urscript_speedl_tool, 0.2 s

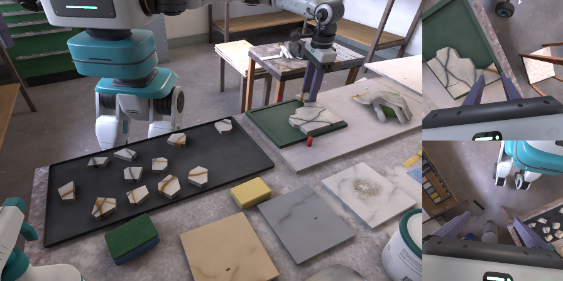R -599 217 687, 0 100 0, 98 0 -21, 128. L 333 450 791, 0 100 0, -8 0 100, 47. Camera 508, -1 64 77, 100 2 0

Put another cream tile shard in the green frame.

speedl(in_tool([0.000, 0.000, 0.000, 0.00, 0.00, 0.00]), a=5) # right
rq_move(0) # right
speedl(in_tool([0.004, -0.003, 0.019, 0.00, 0.00, 0.00]), a=5) # left
rq_move(171) # left
